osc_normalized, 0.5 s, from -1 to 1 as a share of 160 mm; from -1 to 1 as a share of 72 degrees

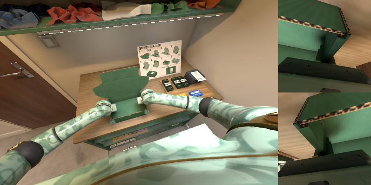R 449 -162 891, 44 -1 -90, 2 100 -1, 9. L 447 88 892, 43 -1 -90, 1 100 0, 9. Base. Camera 96 -22 1515, 57 -18 -80, -30 -95 0

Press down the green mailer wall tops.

[0.190, 0.175, 0.057, -0.002, -0.002, 0.004, 0.99, 0.178, 0.179, 0.051, 0.000, -0.003, 0.009, 1.00, 0.000, 0.000, 0.000]
